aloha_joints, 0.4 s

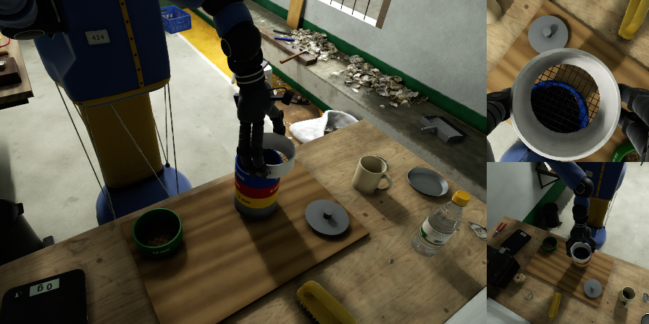R joints 127 8 -120 93 -52 19 -121, 845 138 239, 28 15 -95, 50 -87 1, 115, tips 0 -73 177, 15 65 178, -15 65 178. Torso joints 630. Base. Camera 1280 -246 756, -59 42 -69, 55 84 4
[2.223, 0.132, -2.102, 1.622, -0.909, 0.340, -2.109, 0.75, 0.000, -0.073, 0.177, 0.015, 0.065, 0.178, -0.015, 0.065, 0.178, 0.630, 0.000, 0.000, 0.000]

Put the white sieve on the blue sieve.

[2.227, 0.145, -2.078, 1.711, -0.922, 0.303, -2.040, 0.66, 0.000, -0.063, 0.178, 0.015, 0.056, 0.179, -0.015, 0.056, 0.179, 0.630, 0.000, 0.000, 0.000]
